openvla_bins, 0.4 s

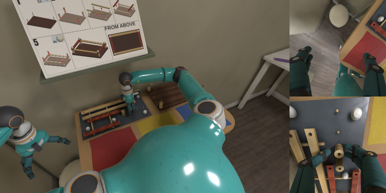R -93 78 907, 2 72 70, 41 63 -66, 34, tips 0 -26 146, 12 25 146, -12 25 147. L -360 228 550, 3 72 70, 60 -57 56, 126, tips 0 75 145, 12 -74 147, -12 -74 147. Base. Camera 719, -3 -72 -69

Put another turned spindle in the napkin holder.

128 128 128 128 128 128 46 128 133 128 128 124 128 128 124 128 128 128 128 128 128 128 255 128 128 128 128 128 128 128 128 128 128 128 128
